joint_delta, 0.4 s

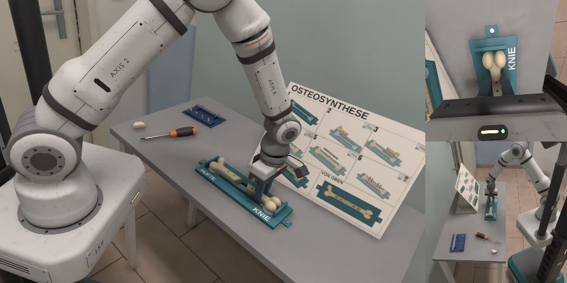R joints -33 36 112 0 32 62, 476 265 36, 0 -1 -100, -49 -87 1, 21. Torso joints 544. Base. Camera 434 -363 596, -15 82 -56, 96 26 12

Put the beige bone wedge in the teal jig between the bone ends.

R500500500500500500511 B500500500
